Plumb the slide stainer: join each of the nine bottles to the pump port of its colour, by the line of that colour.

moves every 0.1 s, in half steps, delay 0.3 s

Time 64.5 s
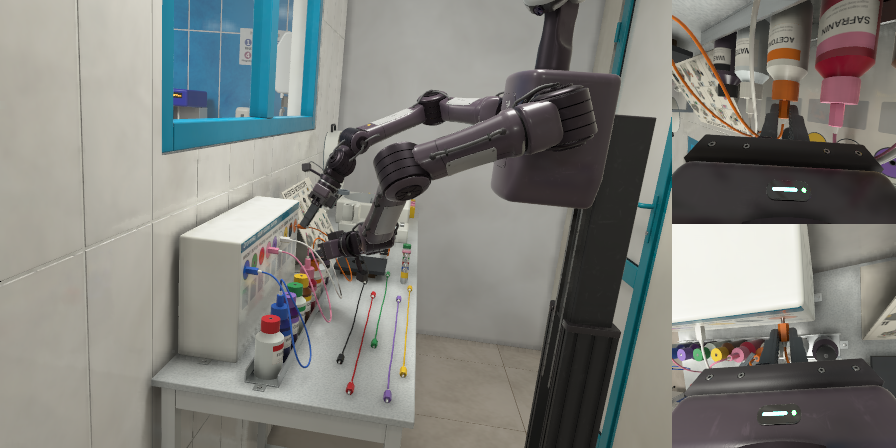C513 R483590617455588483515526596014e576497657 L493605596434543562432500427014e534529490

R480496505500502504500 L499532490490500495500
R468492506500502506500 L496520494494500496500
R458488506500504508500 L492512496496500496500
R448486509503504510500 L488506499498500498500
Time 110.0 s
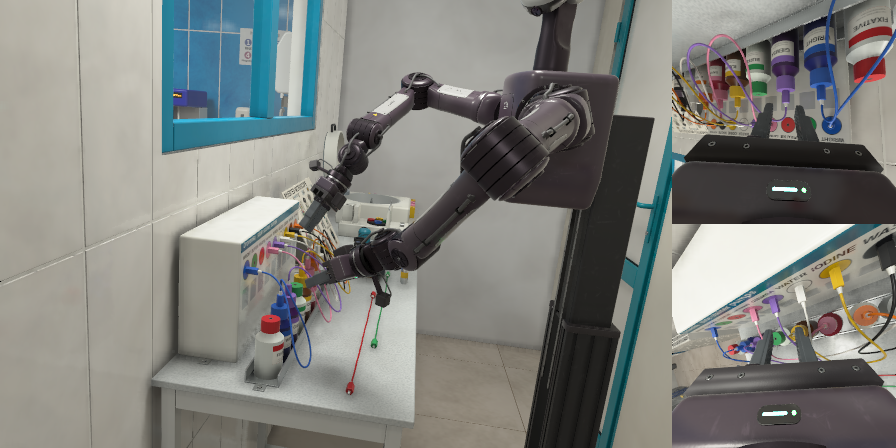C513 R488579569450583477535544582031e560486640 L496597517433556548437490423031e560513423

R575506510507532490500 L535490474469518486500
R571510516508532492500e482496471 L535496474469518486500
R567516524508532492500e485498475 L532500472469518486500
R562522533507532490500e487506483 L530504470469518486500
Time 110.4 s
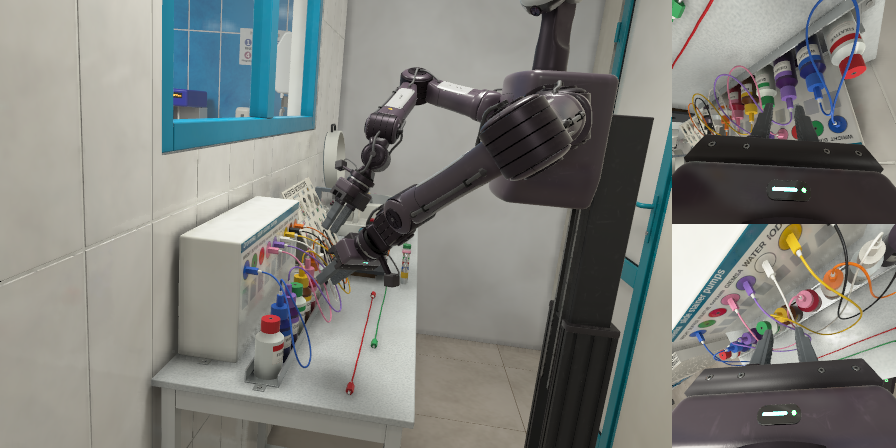C513 R504579569453588493557537574031e559483637 L503594512446573541426481436031e565506420

R554528541505532490500e489514487 L528510470469518486500
R549532547505530490500e494516494 L525516473469518486500
R541536552507530490500 L523522473467518486500
R535538554507532490500 L519524473467518486500
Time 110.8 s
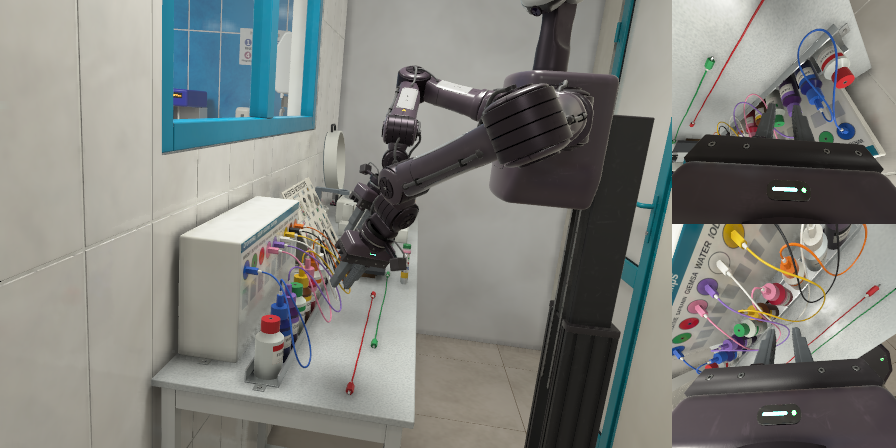C513 R518583574459591508575529560023e556483632 L510594506459586529415476452023e564502420

R529538554507532490500 L517528475469518486500e448494539
R529540554507530490500 L515530475469518486500e447494547
R529542552506530492500 L513532477469516488500e445496553
R527544553506532492500 L513534481469516488500e445504557
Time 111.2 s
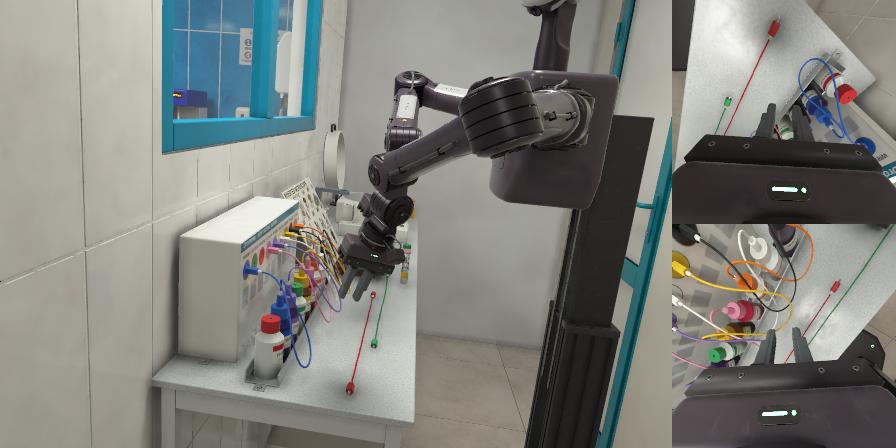C513 R527590585469593521589520541023e554487632 L515598499472595512407476471023e556501426

R525548551507532490500 L513536483469518486500
R523552547507530490500 L511538483469518486500
R520556539508530492500 L507538484469518488500
R518560533508530492500 L507538486469518488500
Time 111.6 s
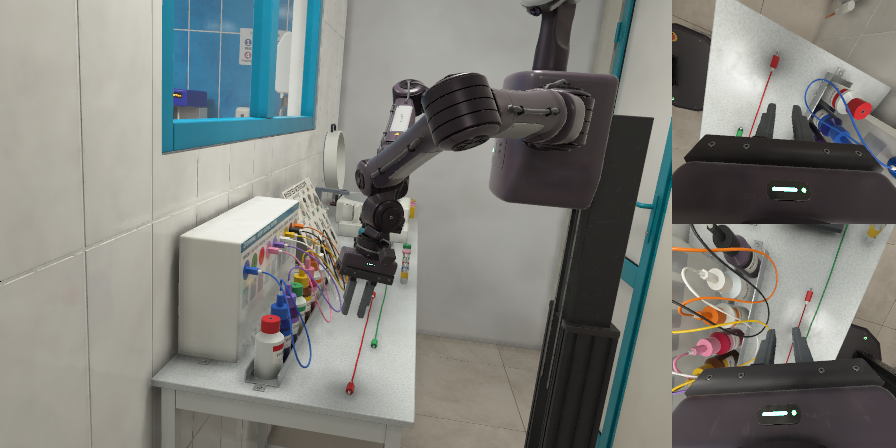C513 R533600596482593532597512519023e555493633 L517606494482598493403481488023e545500436

R518564529506530492500 L507540488469518486500
R515566525506528492500e493546478 L507544488471516488500
R511562519504516494500 L505550490479512491500
R507548512502506498500 L505550488490506495500
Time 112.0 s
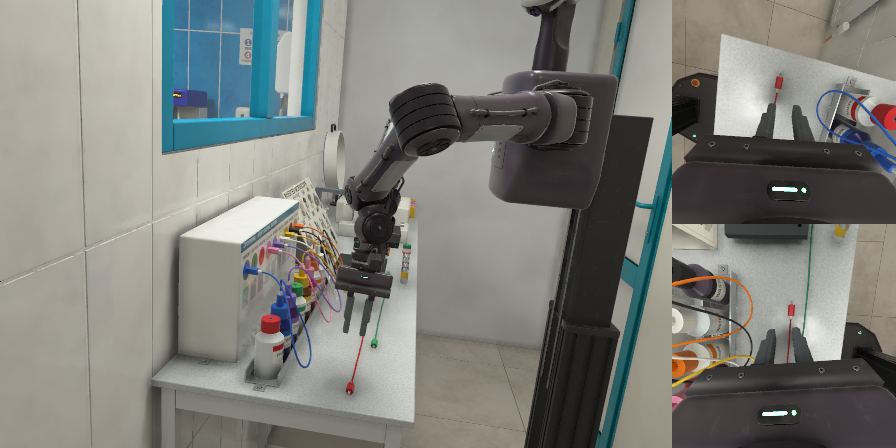C513 R537613605498592540600504496023e554502632 L519614490490596472401491505023e535505451

R504526504 L504532492
R504506500 L504510496
hold
hold
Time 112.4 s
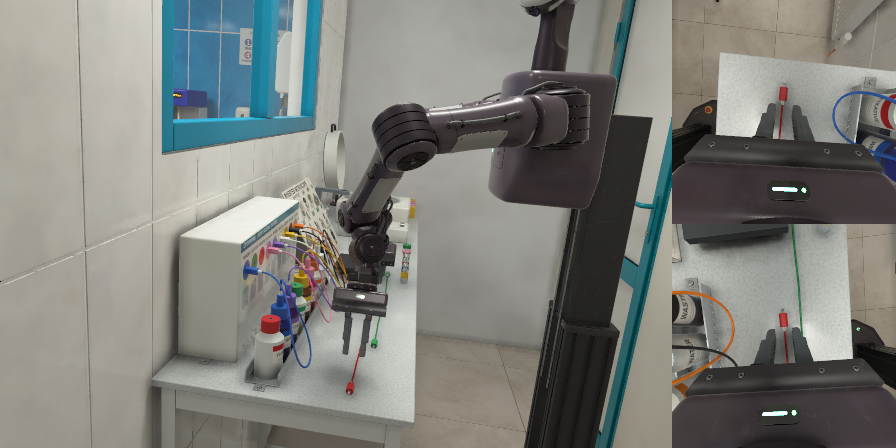C513 R539627610508591542598500483023e553512628 L520626487494591458401501515023e531513464

R500516508 L500514492
R501532518498498500500 L499532484
R503540520 L499540478
R505540520500498502500 L497540480500502502500
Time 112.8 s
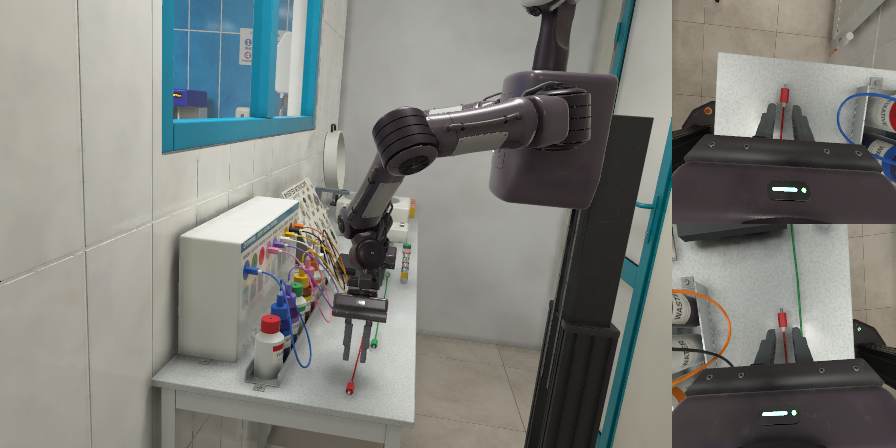C513 R539627610507591542599500483023e553512628 L520627487494591458401500515023e532513463

R505532516e510530503 L499534484
R505524512e512528507 L501524488
R504514508e510520505 L502512494500500500500e506516498
R502506504e506514504 L502504498e506514496
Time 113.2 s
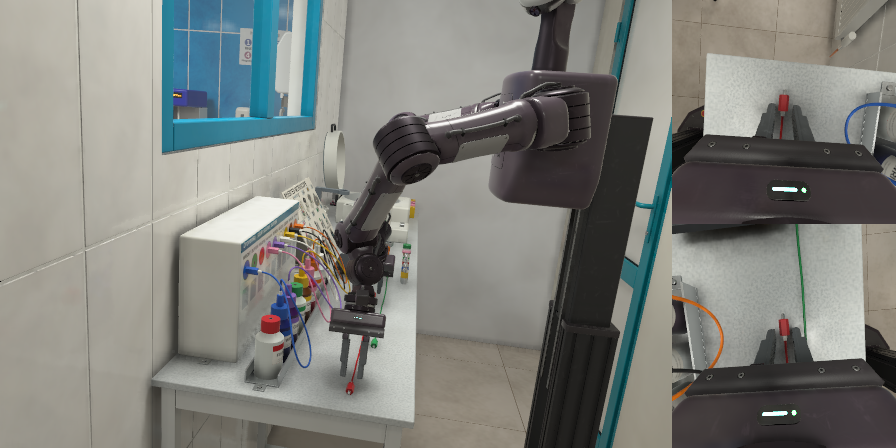C513 R539635614507591541599500484023e554516629 L519635483494591458401500515023e533518463

Re504508502 L502500498e502508498
hold
hold
R502500500500500500477 L502498502500500500477
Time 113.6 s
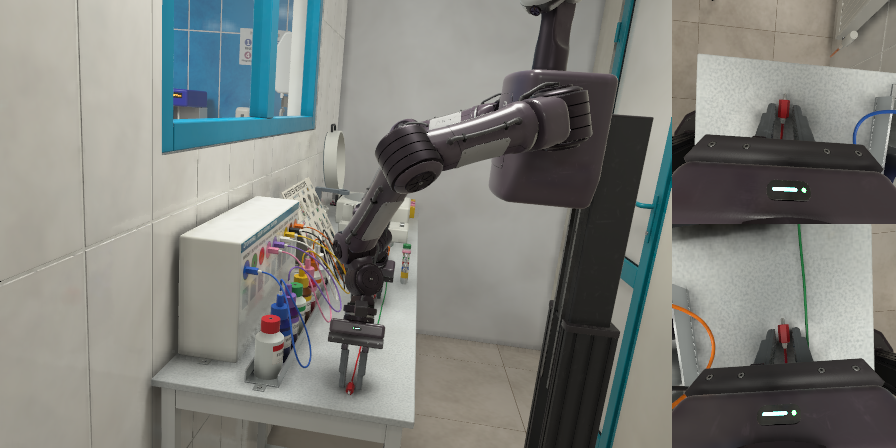C513 R540639615506591542599500484023e556521631 L519639481493591458401500516023e534521462

hold
hold
hold
hold
hold
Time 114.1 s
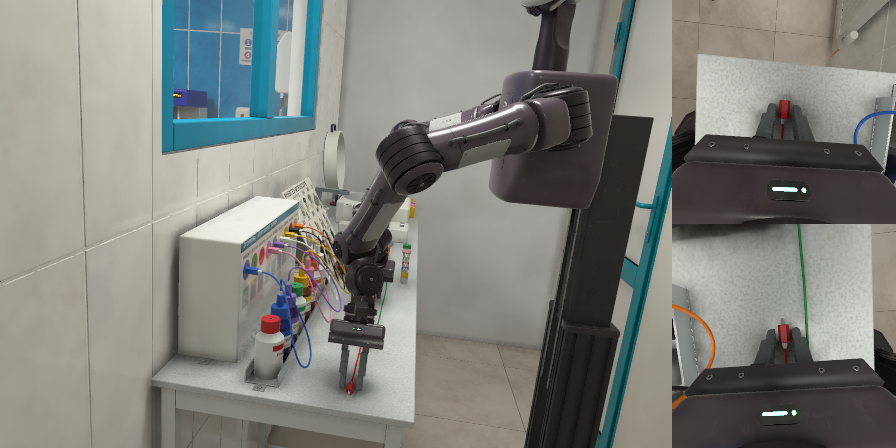C513 R539639615507591542599500484022e557521631 L519639481493591458401500516019e534521462

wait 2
R504480498 L504472504
R504458496500498500500 L506446508504496502500
R498434492498490504500 L503438512513490509500
R493422486496482506500 L499440514521484515500
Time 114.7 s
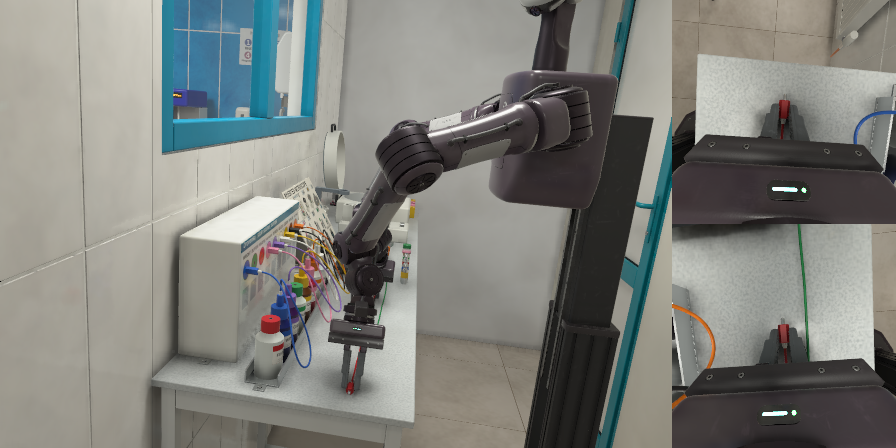C513 R540639615507591542599500484014e557521631 L519638482494591458401500516014e534521462

R485420479494476508500 L495444514525480515500
R478424473492472508500e503446516 L491450515527480515500
R476430463492472508500 L487450511527480517500
R473436455494472508500 L486450509525480517500
